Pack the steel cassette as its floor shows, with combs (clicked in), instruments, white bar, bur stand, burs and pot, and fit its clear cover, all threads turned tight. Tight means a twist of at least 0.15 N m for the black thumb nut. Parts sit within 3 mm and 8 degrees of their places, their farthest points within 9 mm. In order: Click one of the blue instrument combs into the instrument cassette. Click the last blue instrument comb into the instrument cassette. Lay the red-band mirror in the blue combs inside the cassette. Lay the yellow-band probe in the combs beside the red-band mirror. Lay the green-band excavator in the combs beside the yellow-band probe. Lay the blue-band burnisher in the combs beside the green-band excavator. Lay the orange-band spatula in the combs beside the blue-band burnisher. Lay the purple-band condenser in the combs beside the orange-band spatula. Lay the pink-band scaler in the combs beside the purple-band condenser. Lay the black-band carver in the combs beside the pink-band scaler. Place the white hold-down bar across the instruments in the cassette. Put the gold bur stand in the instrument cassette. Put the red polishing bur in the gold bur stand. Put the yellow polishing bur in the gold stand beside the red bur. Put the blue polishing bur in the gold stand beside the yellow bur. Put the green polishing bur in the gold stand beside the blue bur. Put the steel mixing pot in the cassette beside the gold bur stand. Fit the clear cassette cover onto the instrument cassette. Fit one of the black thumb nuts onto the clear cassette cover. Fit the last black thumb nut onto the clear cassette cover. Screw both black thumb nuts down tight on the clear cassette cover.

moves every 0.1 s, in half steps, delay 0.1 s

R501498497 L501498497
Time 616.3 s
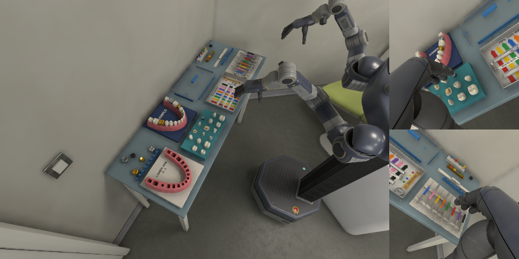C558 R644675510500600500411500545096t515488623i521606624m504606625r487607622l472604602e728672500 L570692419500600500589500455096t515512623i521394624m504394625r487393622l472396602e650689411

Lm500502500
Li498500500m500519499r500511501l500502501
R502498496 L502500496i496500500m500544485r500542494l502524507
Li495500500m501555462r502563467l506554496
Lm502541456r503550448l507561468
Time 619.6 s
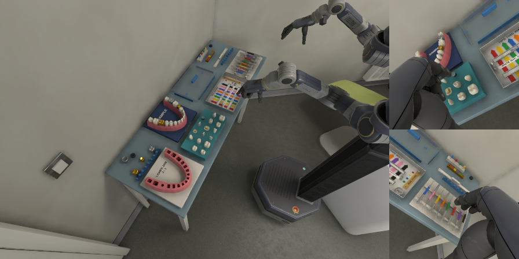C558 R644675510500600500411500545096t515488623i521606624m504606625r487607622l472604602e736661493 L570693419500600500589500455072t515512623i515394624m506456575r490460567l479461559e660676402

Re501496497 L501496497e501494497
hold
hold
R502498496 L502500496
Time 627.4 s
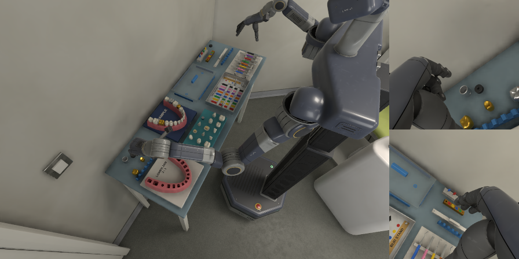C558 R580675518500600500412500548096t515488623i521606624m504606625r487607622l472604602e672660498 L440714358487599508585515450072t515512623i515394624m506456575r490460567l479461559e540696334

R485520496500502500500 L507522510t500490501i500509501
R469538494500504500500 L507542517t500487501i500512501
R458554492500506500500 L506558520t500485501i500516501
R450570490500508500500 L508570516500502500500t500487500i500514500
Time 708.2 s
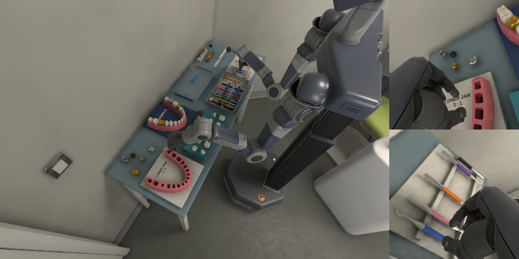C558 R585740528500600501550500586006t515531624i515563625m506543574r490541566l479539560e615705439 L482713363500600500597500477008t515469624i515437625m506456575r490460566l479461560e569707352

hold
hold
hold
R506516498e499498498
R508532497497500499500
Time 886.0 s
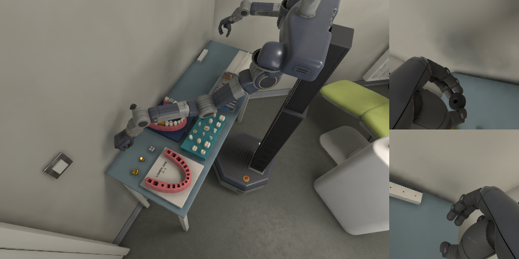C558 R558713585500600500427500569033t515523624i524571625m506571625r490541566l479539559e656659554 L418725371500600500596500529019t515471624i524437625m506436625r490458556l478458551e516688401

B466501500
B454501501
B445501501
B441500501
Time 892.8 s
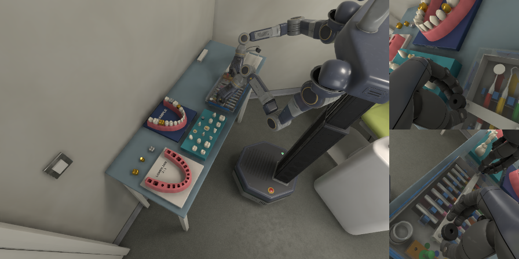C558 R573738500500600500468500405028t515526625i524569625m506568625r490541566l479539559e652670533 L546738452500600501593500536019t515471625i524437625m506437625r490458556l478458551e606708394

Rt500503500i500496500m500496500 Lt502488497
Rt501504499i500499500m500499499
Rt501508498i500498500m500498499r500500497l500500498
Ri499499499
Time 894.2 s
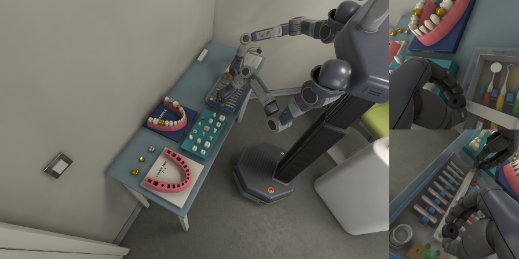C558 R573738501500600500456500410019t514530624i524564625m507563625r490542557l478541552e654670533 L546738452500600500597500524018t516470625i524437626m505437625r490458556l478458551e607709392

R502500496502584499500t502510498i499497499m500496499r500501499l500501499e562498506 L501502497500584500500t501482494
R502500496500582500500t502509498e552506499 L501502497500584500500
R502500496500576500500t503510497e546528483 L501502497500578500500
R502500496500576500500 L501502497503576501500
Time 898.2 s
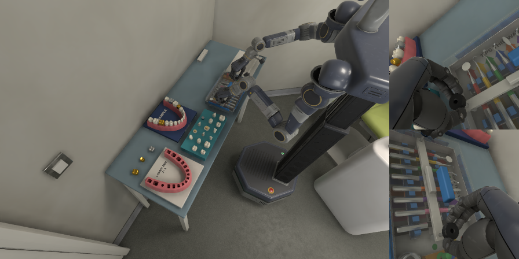C558 R573738501500600500405500469018t514530624i523564625m506563625r491540559l479540553e671676530 L546738452501600500585499447019t515470624i524436625m506436624r491460559l479460553e612711379

R501498494500586500500 L499498498500586500500
R499498496500592500500t505516495m500493497r500501499l500501499 L499498498500590500500m500504498r500499498l500499499
R498498494502600499500 L499498498502600499500
R498498494502604499500 L499498498502604499500t500485496l500499499
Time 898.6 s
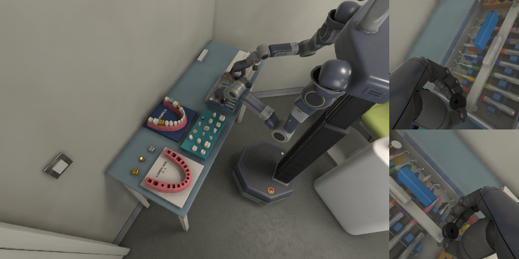C558 R573738500500600499406500535018t514530624i523564625m506563625r490541557l479541552e674693515 L546738452500600499534499406019t516470624i524436625m506437624r490459557l478459552e610711380

R499498496502602499500r500501499l500501499e433548419 L499498498502602499500
R499500496502598499500 L499498498500598500500t499485496r500498499
R499500496502584499500 L500498500500586500500
R501498494502566499500m500494498r500501499e430494499 L500498500500568500500t498486496m501503499
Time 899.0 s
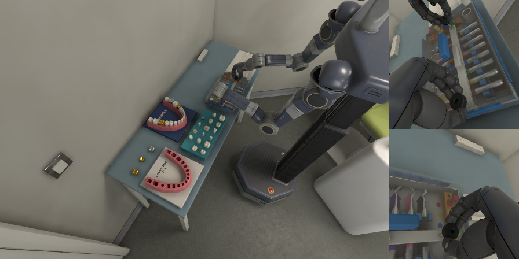C558 R573738500499600499455500589018t514530624i523564625m506563624r490542556l478542551e661705497 L545738452500600500461500408019t516470624i524436625m506437624r490458556l478458551e595707389

R499498496502532499500t502508498i500497499m500497499 Lt499493498i499504499m500501500r500501500
R499498496502490499500t500499500i500499500m500499500r500499500 L502498499499492498500t500501500i499500500m499500500
R503498498502452499500t500498500i500501500m500501500r500499501 L503498498499452498500t500502500i500498500m499499500
R503498498499422498500t500497500i500503500m500503500e570504503 L506498498497422499500t500502500i500497500m500497500
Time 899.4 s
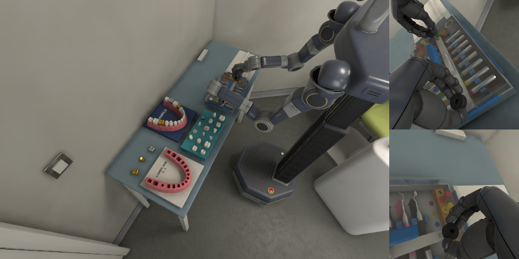C558 R572738500499600500466500594021t514529624i523565625m506564625r490542556l478542551e654704497 L545737452500600501451501413021t516472624i524435626m505436625r490458556l478458551e589705391

R503498498499406498500t500497500i500504500m500504500e576492523 L506500498497408499500t501503500i500496500m500495500
R503500498500400500500t500497500e570470554 L505502497500400500500m500497500
R502500499501396502500i500501500 L503502498500396500500t500502500i500498500m500498500r500501502l500501502
R503500501500400500500m500501500r500499502l500499501 L502500499500400500500i500499500r500501503l501502503
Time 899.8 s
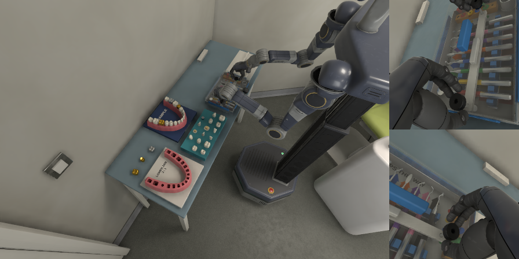C558 R572737500500600500412500548028t514525624i523569625m506568625r490542557l478542551e670702502 L545737451501600500520500402028t516475624i524431626m505432624r490458556l478458551e604710384

R504502502500406500500t501499500i500501500r500499504l500499503 L503500501498406501500t499501500m501498501r500501507l501502505
R501500502498410501500m501501500l500499503 L503500501498410501500l500500504
R499498503497414499500 L502498499500414500500r500500504l500500502
R499496503500418500500r500500502l501498503 L501500497500418500500r500500502l500500502
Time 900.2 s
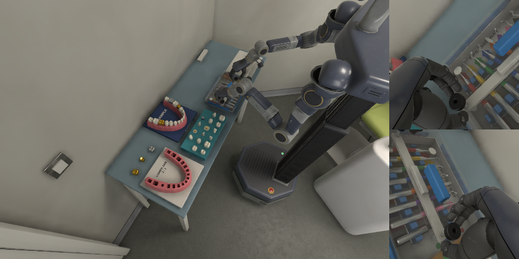C558 R573738500500600500402500479030t515524624i523569625m506569625r490541560l478541554e674685523 L546737452500600500579500438030t516476624i524431626m506430625r490460563l478460556e612711378

R498496501500418500500t500504500i500496500m500496500r500499506l501499506 L500500500500418500500t499495500i500506500m500505500r500500503l501501503
R497496499500416500500 L502498499500414500500
R496496498498414501500t500504500i500496500m500501500l500500503 L501498497500412500500t500495500m500505500
R499498496498422501500t500499500i500501500m500499500 L501498497500422500500t500498499i500501499m500501499
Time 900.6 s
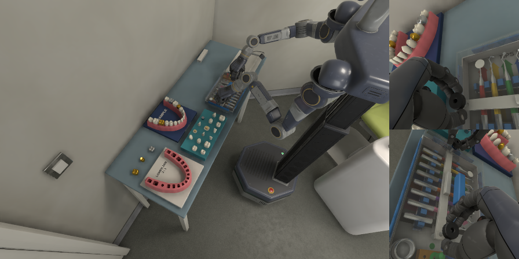C558 R573738501501600501433501426024t515528624i523566625m506567625r491540566l479539559e665673532 L546737452501600501600499497023t515472624i524435626m506433626r490460566l479461559e609710383

R499496496498436501500t501504499i500498499m500497499r500500499 L502498496498438501500t501494498i499503499m500504498r500500498l500500498
R501496497500472500500t501511497i500495499m500493498r500500497l500500497 L502498496500474500500t501487496i499506498m500507497r500500497
R502498496500514500500t501517495i499492498m500492497l501500497e511498502 L502498496500514500500t501486496i499507498m499508497l501500497
R504498495501552502500t501512497i499494499m500495499r500500497 L502498496500552500500t501486496i499508498m499509497r500500497
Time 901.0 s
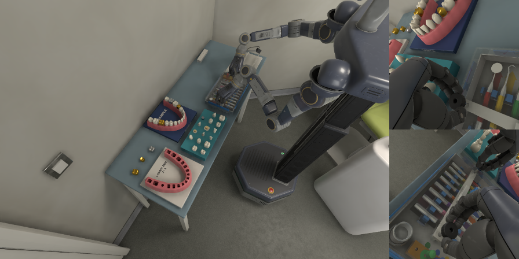C558 R572738501500600499461500408020t515529624i524565625m506564624r491540564l478539558e654673532 L545738452500600500596500529019t515469623i524436625m507434625r490460564l479461558e606708392

R504498495503580501500t502513497m499495499r500500497l501501497 L502498496502580499500i499508498r500500497l501499497
R504500495502590499500t503514496i499493498m499494498e566524487 L502498496502590499500
R501500494500588500500m500493497r500500497e556536476 L502498496501588502500r500500497l500500498
R501500494500584500500t503515496i499491498m500492497r500500497l500500498 L501500497501584502500t499487496l500500498
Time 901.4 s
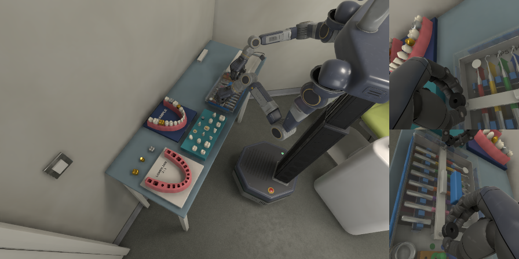C558 R573738501501600500417501445019t514530624i523564625m506564625r491540561l479540555e667675531 L546738452501600500596499472018t516468624i524436625m506435625r491460561l479460554e610711382

R503500493500584500500i499492498l500500498 L501500497502584499500r500500497l500500498
R501500494500586500500e524580428 L501498497502588499500
R501500494501590502500t504515496r499501498l500501498 L501498497503590501500
R499498496501598502500 L501500497503596501500r499499499l500499499
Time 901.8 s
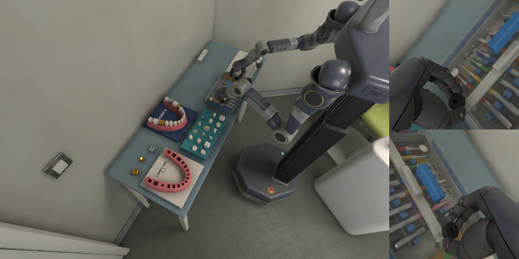C558 R573738501500600499400500505018t514530624i523564625m506563624r491540558l479540553e675688521 L546738452501600499560499420018t515469624i524437625m506435625r491460558l479460552e612711378

R498498494500604500500e460576394 L499500498500604500500e438490530
R499500496502604499500r500502499l500501499 L499498498500604500500
R499500496502598499500e428532440 L499498498503598501500t500487496i499506498m500506498r500499499l500499499
R501500494502592499500i499493498m500494498 L500498500503592501500t500488496i499505498
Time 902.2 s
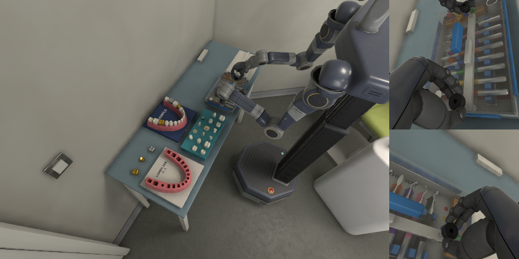C558 R573738500500600499432500573018t514530624i523564625m506563625r490542556l478542551e668704499 L545738451501600499488499401018t515469624i524437625m506435625r490459557l479459552e600709384

R501500494502578499500 L500498500500576500500r500499499
R499498496502560499500t503511497i499494499m500495499r500501500 L501498502500560500500t499490498i499504499m500505499
R501498497500534500500t501504499i500498499m500498499 L503498501500534500500t499496499i500502499m500502499
R501500497500512500500t500499500i500500499m500500499r500499500 L503498501500512500500t500501500i500499500m500499500
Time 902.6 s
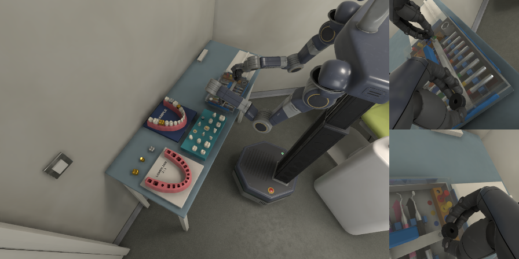C558 R573738500500600500477500597019t514530624i523564625m506564625r490543556l478542551e653705495 L545738451500600500440500420019t516470624i524437625m506435625r490458556l478458551e587704390

Rt500498500i500502500m500501499r500499500 Lt500502500i500498500m500498500
Rt500497500i500503500m500503500 Lt500503500i500497500m500497500
Rt501496500i500504500m500503500 Lt499503500i500496500m500496500
Rm500503500 Lm500497500
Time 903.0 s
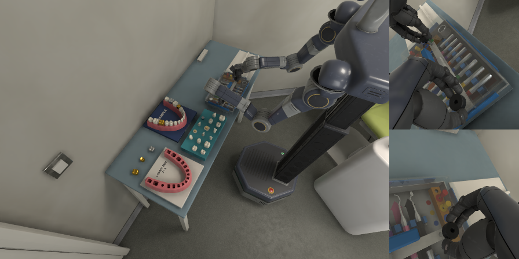C558 R572738500500600500479500598025t514527624i524567625m506567625r490542556l478542551e652705495 L545737452501600499438500421024t516473624i524434625m506433625r490458556l478458551e585703390

Rt500498500i500501500 Li500498500r500501502l500501501
Rt500499500r500499502l500500502 Lt500502500i500498500r500503503l500502505
Rr500499506l500499503 Lr500501506l500501504
Ri500501500m500501500l501498506 Lr500500504l500501503
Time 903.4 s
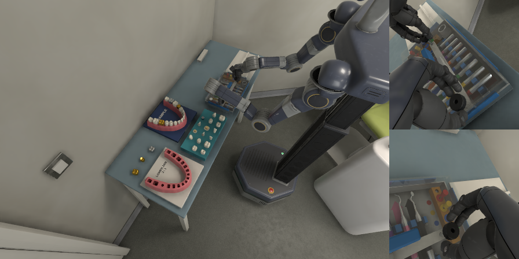C558 R572738500500600500479500598029t514524624i524569625m506569625r490541557l478542552e652705495 L545738452501600499438500421029t515475624i524431625m506430625r490460559l478460554e585703390

Rl500499504 Lm501500500r500500503l501501504
Rr500500502 Lr500500502l501501504
Rr500500502l500500502 Lr500500502
Lr500500502
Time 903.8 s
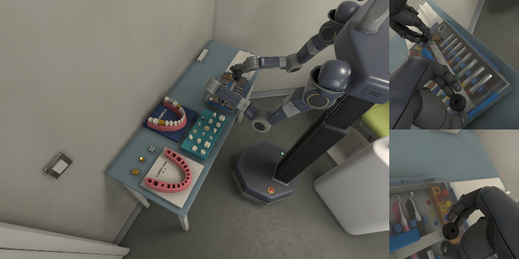C558 R572738500500600500479500598030t514524624i524570625m506570625r490541563l478540557e652705495 L545738452501600499438500421030t515476624i524430625m507430625r490460563l479461559e586703390

Rr500500502 Lr500500502l500500501
R503498501r500500502l500500501 Lr500500502
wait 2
Rl501499501
hold
R503500498500492500500e504498507 L502498499500492500500
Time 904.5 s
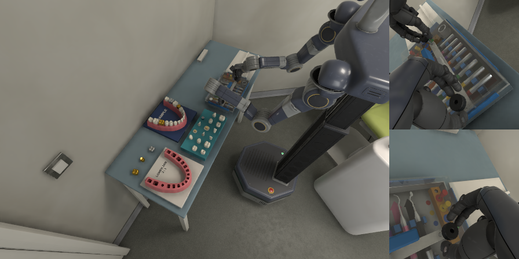C558 R573738500500600500479500598030t514524624i524570625m506570625r490541566l478540559e652705495 L545738452501600499438500421030t515476624i524430625m507430625r490460566l479461560e586703390

R502500499500476500500 L502498499501478502500
R503498501501456502500 L502498499501458502500
R503498501500432500500e567508496 L502500499500434500500
R503498501500414500500e575500507 L503500498500418500500
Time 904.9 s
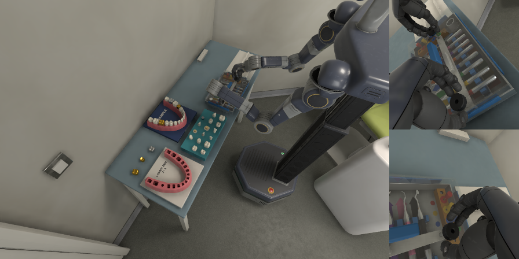C558 R572738500500600500462500592030t514524624i524570625m506570625r490541566l479539559e657706495 L545737452500600500453500412030t515476624i524430625m507430625r490460566l479461560e590705389

R503498501498400501500e575482539 L503498498499406503500
R503498501498390501500 L503498501498396501500
R504500502500394500500e544432608 L501500502500400500500
R502500503500402500500 L501500502501408502500
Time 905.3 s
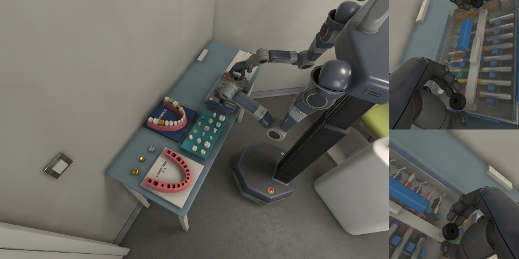C558 R573738500500600500409500542030t514524624i524570625m506570625r490541566l479539559e673702503 L545737451500600499521499402030t515476624i524430625m507430625r490460566l479461560e605710381

R501500502498408501500 L500500500501414502500
R500498500498412501500 L502498499500416500500
R498496501500414500500 L501498497500416500500
R498496501500412500500t501504500i500496500m500496500 L501500497500416500500t500496500i500504500m500505500
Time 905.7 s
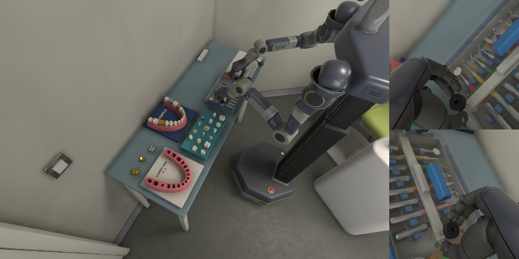C558 R573738501500600500404500473030t514524624i524570625m506570625r490541566l479539559e673683525 L545737452500600499577499436030t515476624i524430625m507430625r490460566l479461560e611711377

R497496499498410501500 L501500497500416500500
R496496498498410501500t500504500 L500498500500416500500m500505500
R498496497498422501500t500499500i500501500m500501500 L500498500498426501500t500497500i500503500m500500499
R501496497498442501500t500504499i500499500m500499500 L502498499498446501500t500497499i499500500m499502499
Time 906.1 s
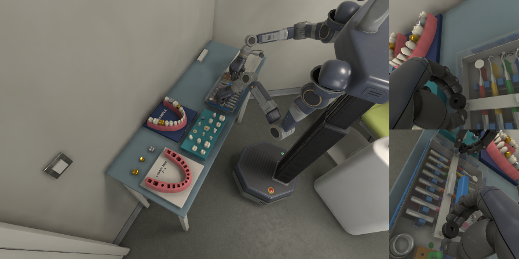C558 R573738501500600500441500419024t515528624i524567625m506566625r490541566l479539559e661675531 L545737452501600500600499495023t515472624i524434625m507434626r490460566l479461560e607710384

R502496496500480500500t501512497i499494499m500495498r500500497l500500498 L502498496500482500500t501491498i499503499m499505498r500500497l501499498
R502498496502520499500t502517495i499491498m500492497 L502498496500522500500t501487496i499505498m499508497
R505500497502556499500t501513496l501500497e550510500 L501498494502560499500m500508497r500500497l501500497
R505500497500584500500t502511497m500495499r500500497 L501500494502588499500i500505499m500508498r500500497l500500498
